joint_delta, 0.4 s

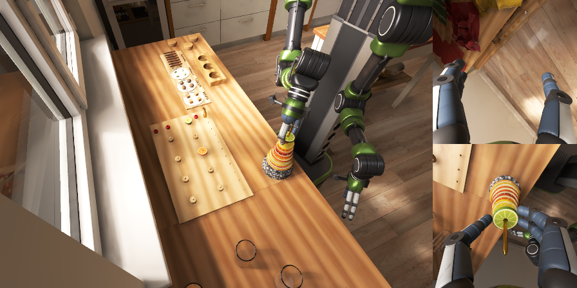R joints -50 40 97 -15 -98 -158, 485 230 1034, -2 7 -100, -93 -38 0, 42, tips 0 -30 145, 12 29 146, -12 30 147. L joints 48 -14 115 -10 -112 -15, 289 478 717, 31 34 -89, -76 -47 -45, 126, tips 0 75 145, 12 -74 147, -12 -74 147. Torso joints 555. Base. Camera 949 538 1640, -32 -52 -79, -85 53 0

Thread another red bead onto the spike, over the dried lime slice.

R506507508503485492512t500494500i500506500m500506500 B500500500
